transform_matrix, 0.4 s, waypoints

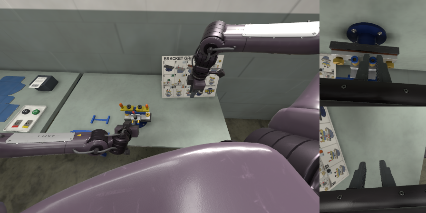R 427 -299 232, 0 0 -100, -94 33 0, 25. L 413 57 96, 68 -22 -70, 31 95 0, 13. Base. Camera 122 -22 679, 52 -16 -84, -30 -96 0
right matrix: -0.332 -0.943 0.002 0.427 -0.943 0.332 0.000 -0.299 -0.001 -0.002 -1.000 0.232; gripper: 0.025
left matrix: -0.667 0.309 0.678 0.413 0.220 0.951 -0.217 0.057 -0.712 0.004 -0.702 0.096; gripper: 0.013
base: 0.000 0.000 0.000

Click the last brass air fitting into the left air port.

right matrix: -0.332 -0.943 0.003 0.427 -0.943 0.332 0.000 -0.299 -0.001 -0.003 -1.000 0.232
left matrix: -0.667 0.310 0.677 0.420 0.221 0.951 -0.218 0.055 -0.711 0.004 -0.703 0.096; gripper: 0.000
